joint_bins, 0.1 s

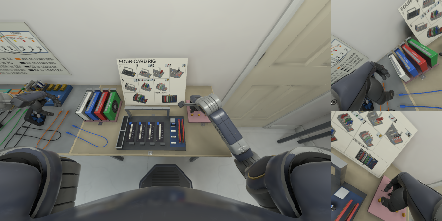R joints 54 30 -79 114 10 -86 36, 463 -152 98, 1 0 -100, 100 -2 1, 6, tips 15 32 124, 15 62 126, 7 44 71, -10 40 64, -22 40 57. L joints 103 71 -72 92 81 -73 -17, 391 531 208, 0 0 -100, -100 0 0, 37, tips 15 -21 124, 24 -73 125, 7 -73 125, -10 -40 66, -22 -39 60. Torso joints 618. Base. Head 0 57. Camera 102 1 646, 54 0 -84, 0 -100 0

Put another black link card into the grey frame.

132 132 133 120 136 135 119 18 128 128 128 128 128 128 128 128 128 128 128 128 128 128 128 128 128 128 128 128 128 128 98 128 128 128 128 128 128 128 128 128 128 128 128 128 128 128 128 128 128 128 128 128
